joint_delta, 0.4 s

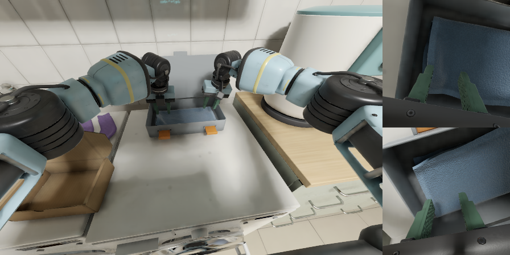R joints 127 20 -96 54 -82 75 34, 709 -156 89, 22 16 -96, -2 99 16, 39. L joints 125 2 -94 43 -94 84 -137, 698 62 84, 21 5 -98, 3 -100 -4, 40. Torso joints 368. Base. Head -7 43. Camera 211 -10 425, 73 -9 -68, -12 -99 0

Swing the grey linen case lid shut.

R518506505515498509511500 L519506504516500510505500 B500500500 E500500
